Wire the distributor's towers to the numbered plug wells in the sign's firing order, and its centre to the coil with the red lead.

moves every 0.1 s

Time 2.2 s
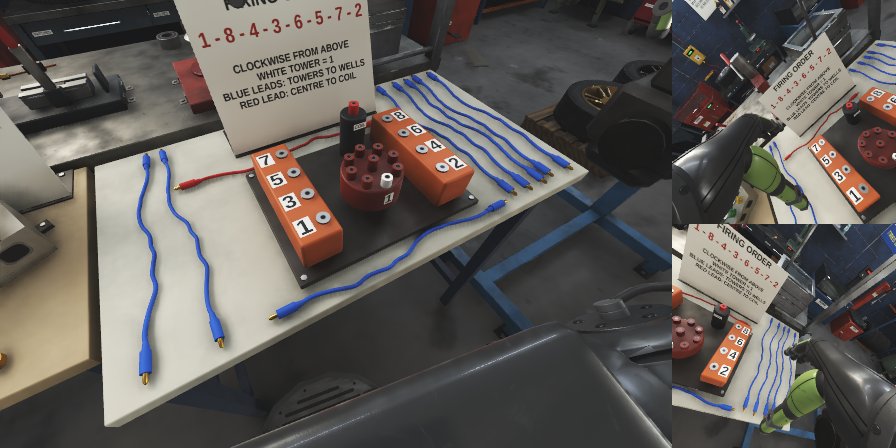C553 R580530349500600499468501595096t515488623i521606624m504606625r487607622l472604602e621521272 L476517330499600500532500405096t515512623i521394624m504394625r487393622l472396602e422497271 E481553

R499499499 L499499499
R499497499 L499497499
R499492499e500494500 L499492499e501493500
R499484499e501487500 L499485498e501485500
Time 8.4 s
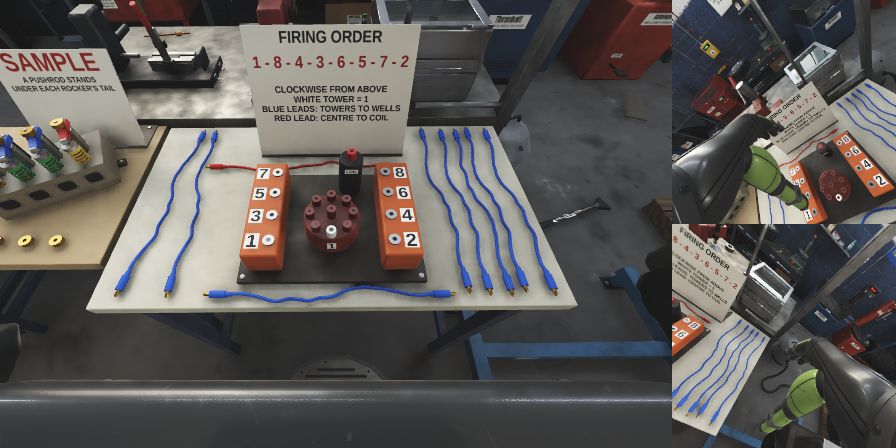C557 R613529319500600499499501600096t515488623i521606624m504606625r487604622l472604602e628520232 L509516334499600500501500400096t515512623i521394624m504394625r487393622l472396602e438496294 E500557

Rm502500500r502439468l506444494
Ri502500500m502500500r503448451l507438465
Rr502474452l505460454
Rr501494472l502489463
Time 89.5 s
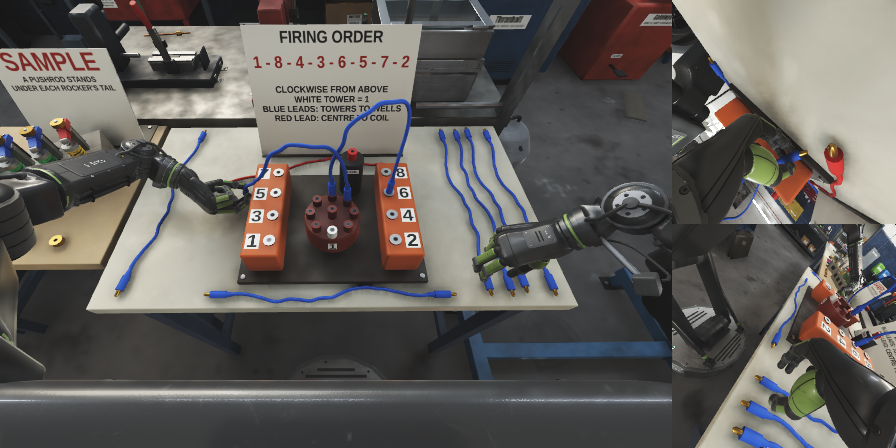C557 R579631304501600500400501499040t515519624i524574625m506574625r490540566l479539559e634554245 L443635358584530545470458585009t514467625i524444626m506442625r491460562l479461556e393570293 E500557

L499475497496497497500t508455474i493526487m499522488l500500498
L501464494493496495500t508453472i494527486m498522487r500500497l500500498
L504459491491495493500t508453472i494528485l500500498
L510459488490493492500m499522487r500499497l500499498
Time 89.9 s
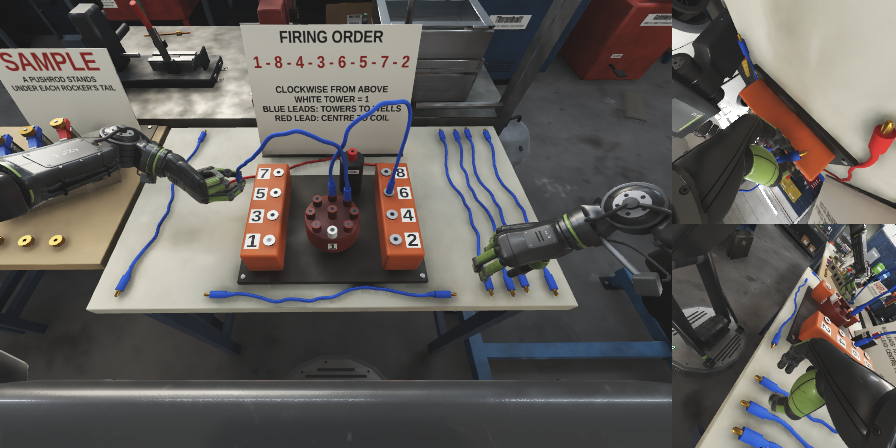C557 R579631304500600500400500499040t515519624i524574625m506574625r490540566l479539559e634554245 L444620355583528548460470587008t514466624i524445626m507442625r491460559l479461554e387564289 E500557

L518460485489493491500l500499498e484484484
L524462482489493492500r499499498e486485486
L528465482490493493500e487488484
L528468483492494493500t509454472r499499499l500499499e490491487
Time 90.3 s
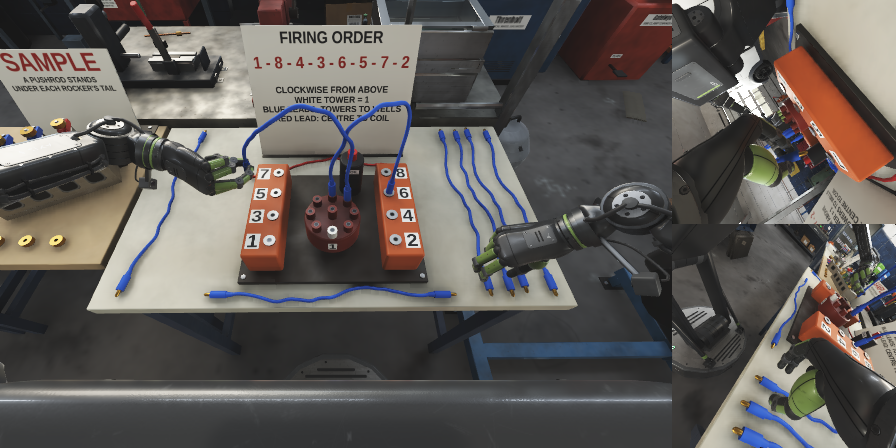C557 R579631304500600500400500499040t515519624i524574625m506574625r490540566l479539559e634554245 L455604349581526553448489585008t513466624i524445626m506442625r490459557l479460552e380558281 E500557

L526473484493494494500
L523482489494495495500
L520491494495496496500r500498499l500499499
L512498497
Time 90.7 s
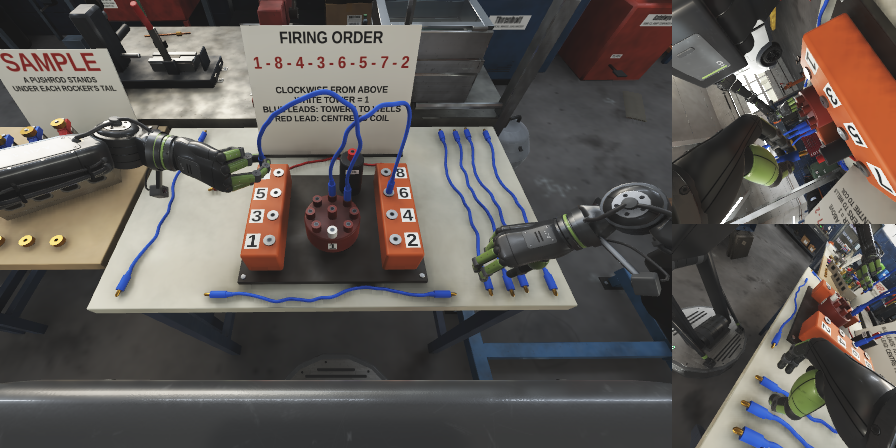C557 R579631304501600500400501499040t515519624i524574625m506574625r490540566l479539559e634554246 L465598345578526557442499581008t513466624i524445626m506442625r490458556l478458551e378556279 E500557

hold
L500499499
L500499499
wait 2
L500513500498500497500
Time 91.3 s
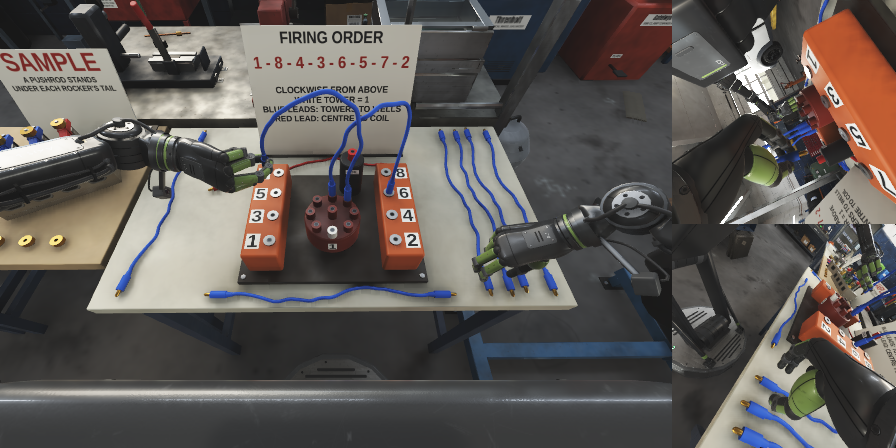C557 R579631304501600500400501499040t515519624i524574625m506574625r490540566l479539559e634554245 L465598345578526557442499581008t513466624i524445626m506442625r490457556l478458551e378557279 E500557

L501526501496500494500
L500530501496499494500
L500524500498499496500
L500513499t510454472
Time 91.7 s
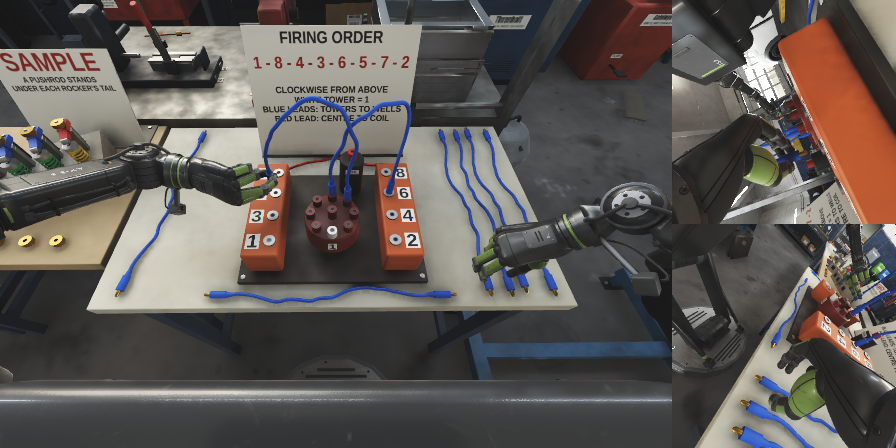C557 R579631304501600500400501499040t515519624i524574625m506574625r490540566l479539559e634554245 L466609346580523556441508581008t513466624i524445626m506442625r490457556l478458551e381564281 E500557

hold
hold
hold
hold
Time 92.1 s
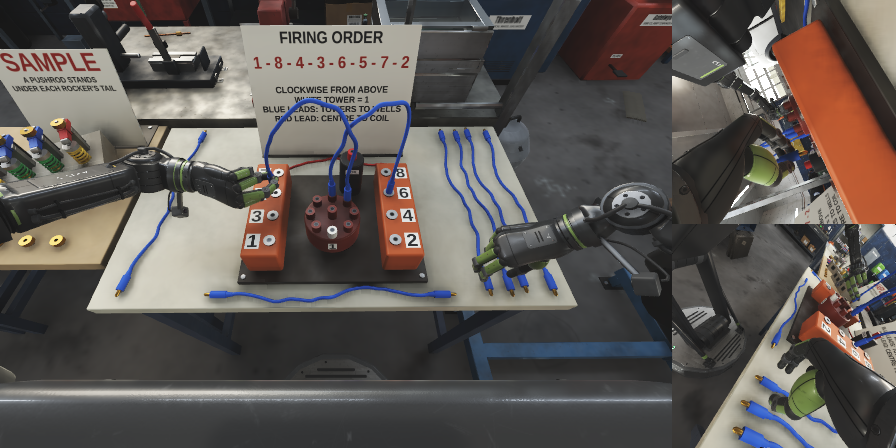C557 R579631304501600500400501499040t515519624i524574625m506574625r490540566l479539559e634554245 L466611346580522556441508581008t514466624i524444626m506442625r490457556l478458551e382565282 E500557

L499501500
L499502500
L500504500
L500506499
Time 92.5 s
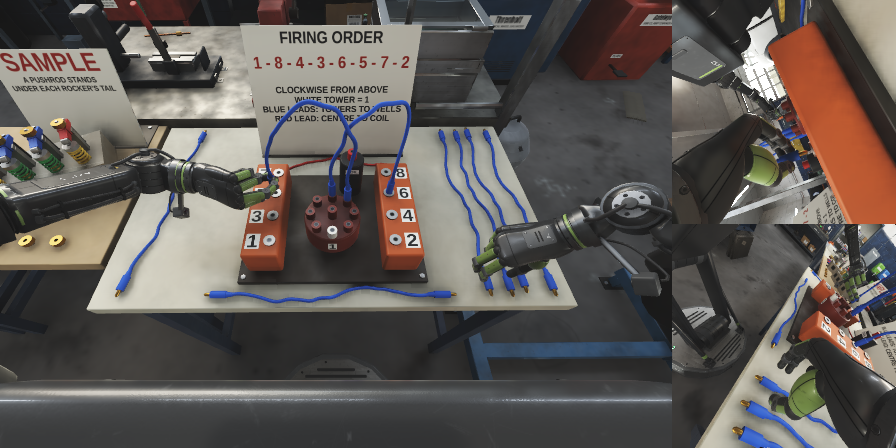C557 R579631304501600500400501499040t515519624i524574625m506574625r490540566l479539559e634554245 L466612346580522556441508581008t514466624i524444626m506442625r490457556l478458551e382566282 E500557

L500507499
L500506499
L498507501
L497508502
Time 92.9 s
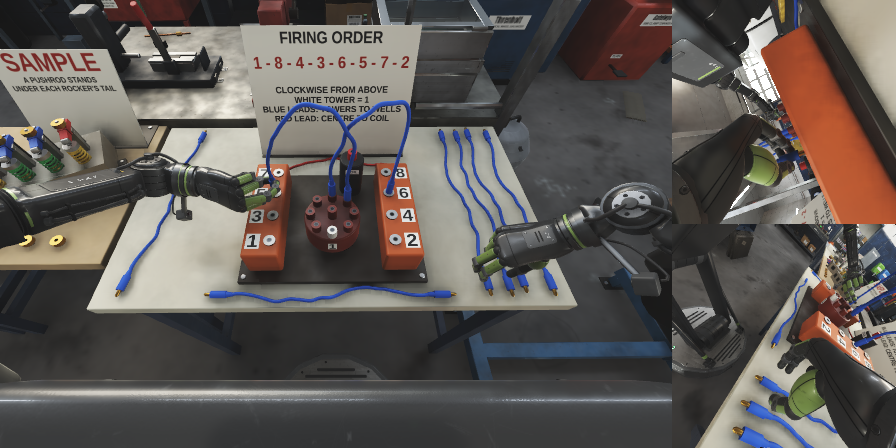C557 R579631304500600500400500499040t515519624i524574625m506574625r490540566l479539559e634554246 L466615347580522556442508581008t514466624i524444626m506442625r490457556l478458551e383567283 E500557

L497508502t510454472i493529484
hold
hold
hold
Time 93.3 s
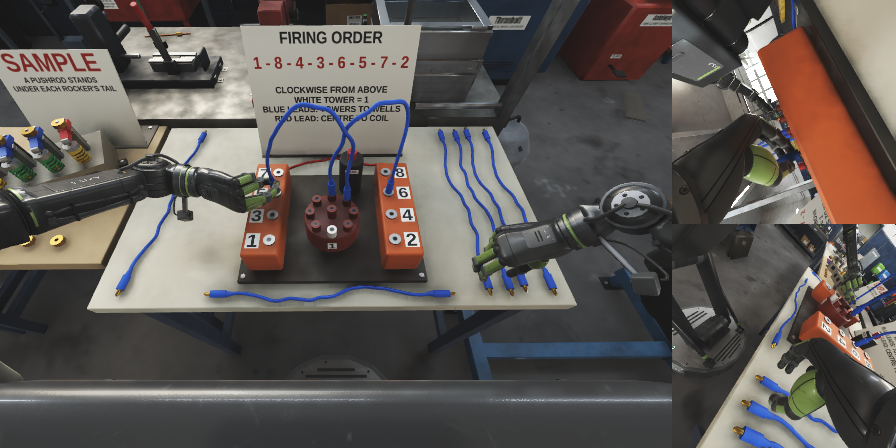C557 R579631304500600500400500499040t515519624i524574625m506574625r490540566l479539559e634554246 L465616347580522556442508581008t514466624i524444627m505443625r490457556l478458551e383568284 E500557

hold
hold
L496506501e502499504
L495509502
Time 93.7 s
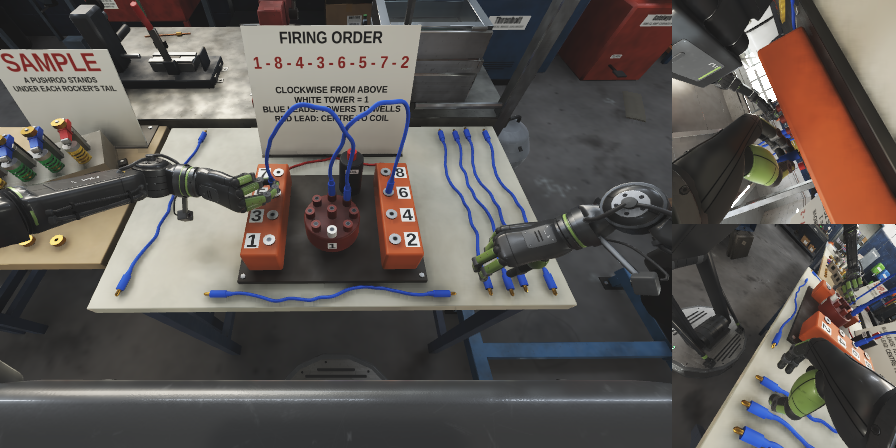C557 R579631304500600500400500499040t515519624i524574625m506574625r490540566l479539559e634554246 L465616347580521555442508581008t514466624i524444627m505443625r490457556l478458551e384568284 E500557

L495512503
L494514503
L493516504t508454472i493528485
L492518505
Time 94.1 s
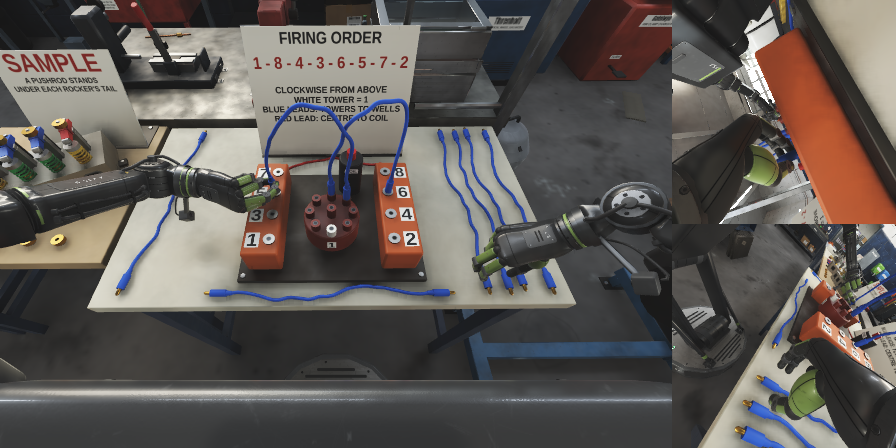C557 R579631304500600500400500499040t515519624i524574625m506574625r490540566l479539559e633554247 L465617348581520555443509581007t513465624i524443627m505442625r490457556l478458551e384568286 E500557

L492518506
L491517506
L492513506499498504500
L493513505
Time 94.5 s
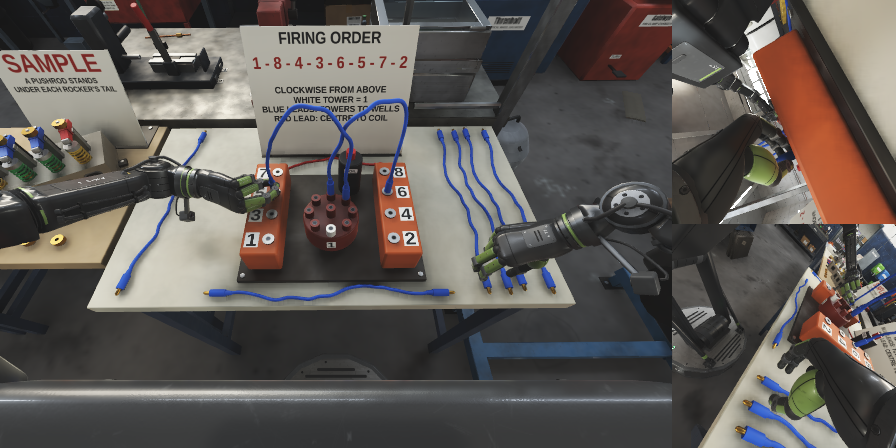C557 R579631305500600500400500499040t515519624i524574625m506574625r490540566l479539559e633554247 L464617348581521555443509582007t513464623i525442627m505441625r490457556l478458551e384569287 E500557

L493513503
L494513502500498502500
L495509502
L496504501
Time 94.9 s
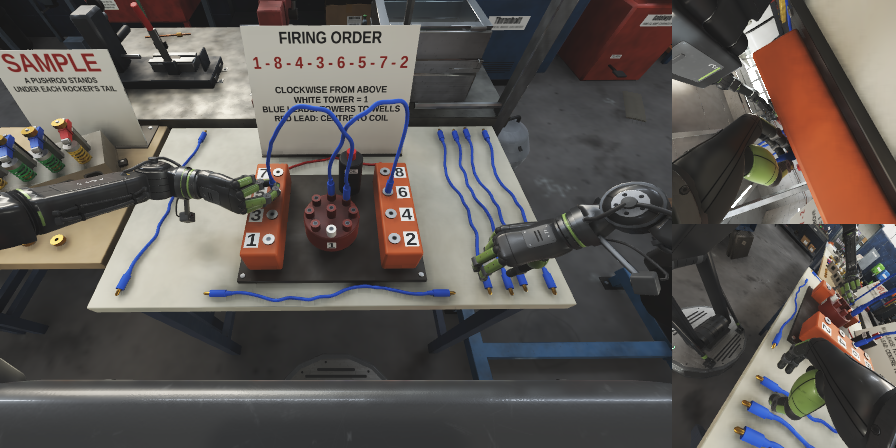C557 R579631304500600500400500499040t515519624i524574625m506574625r490540566l479539559e633554247 L465617348581521555442509581007t513464624i525443627m505441625r490457556l478458551e384569286 E500557

L497499500
L498496499
L499496499
hold
